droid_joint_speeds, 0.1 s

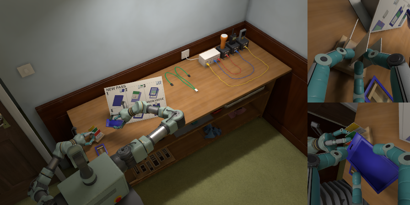R joints 65 95 -78 115 -56 41 -71, 431 -360 151, 51 66 -55, -34 -43 -84, 55, tips 0 -30 144, 35 15 146, -35 15 146. L joints 52 10 -65 91 -126 48 -52, 504 -205 65, 17 -88 -44, -30 -47 83, 18, tips 0 17 147, 15 -9 146, -15 -9 147. Torso joints 292. Base. Camera -643 65 1569, 54 -39 -75, -64 -76 -7

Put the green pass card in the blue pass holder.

[0.00, 0.00, 0.00, 0.00, 0.00, 0.00, 0.00, 0.72, 0.000, 0.000, 0.000, 0.000, 0.000, 0.000, 0.000, 0.000, 0.000, 0.00, 0.00, 0.00, 0.00, 0.00, 0.00, 0.00, 0.87, 0.000, 0.000, 0.000, 0.000, 0.000, 0.000, 0.000, 0.000, 0.000, 0.000, 0.000, 0.000, 0.00]
